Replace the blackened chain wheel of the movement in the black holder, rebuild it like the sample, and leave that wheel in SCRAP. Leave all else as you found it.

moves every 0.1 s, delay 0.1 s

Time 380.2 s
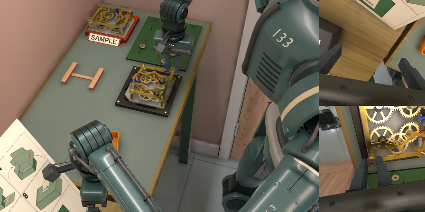C547 R512721495499600499409500542017e557633548 L472702368500600500504500600110e520659311

R500500501502560499500
R500500501502560499500e499499500
R500500501502561499500
R500500501502561499500
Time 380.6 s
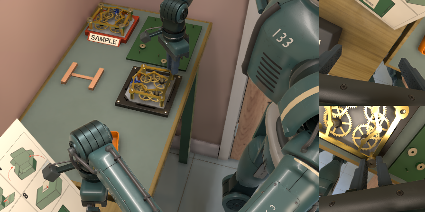C547 R512721495499600499476501597017e557634548 L472702368500600500504500600110e520658311

R500500501502560499500
R500500501502560499500
R500500501502560499500
R500500501502560499500e499500500
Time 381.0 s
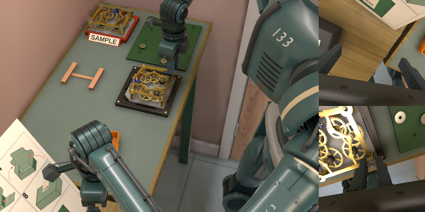C547 R512721495500600499560501580017e558635548 L472702368500600500504500600110e520658311

R500500501503560499500
R500500501503557499500
R500500501502536500500
R500500501501513500500
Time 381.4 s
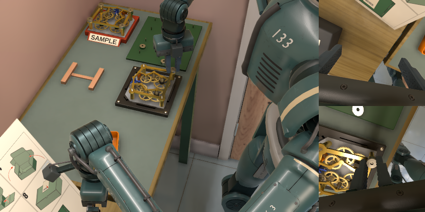C547 R512721495500600500600500509017e558636548 L472702368500600500504500600110e520659311

hold
hold
R500500501500500500510
hold
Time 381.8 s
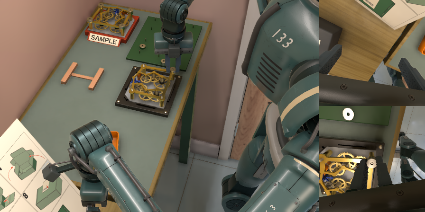C547 R512721495500600500600500504020e558636548 L472702368500600500504500600110e520659311

hold
hold
R500500499500486500500
R500500499500464500500
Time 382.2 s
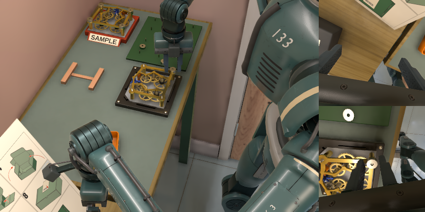C547 R512721496500600500599500511027e558636548 L472702368500600500504500600110e520659311

R500500500499448500500e499496501
R500500500498443500500
R500500500498442500500
R500500500499442500500
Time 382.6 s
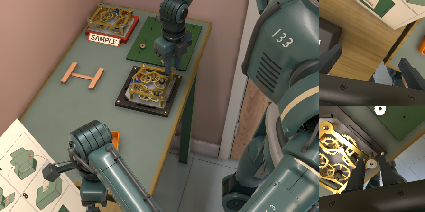C547 R512721496500600500560500580027e558635548 L472702368500600500504500600110e520659311

R500500500499443501500
R500500499498443501500e498495500
R500500500498442500500
R499499500499442500500
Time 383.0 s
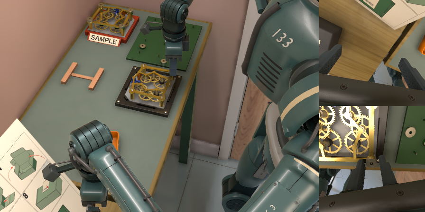C547 R512721496499600499480501598027e557633548 L472702368500600500504500600110e520659311

R500500500499442500500
R501500500499442501500
R501500500499442501500
R500500500499443500500e497496500
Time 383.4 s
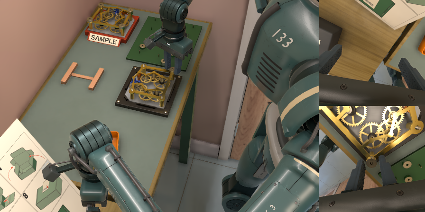C547 R512721496500600500418500558027e557633548 L472702368500600500504500600110e520659311

R500500500499443500500
R499500500498442500500
R500500500498442500500
R500500500499442501500
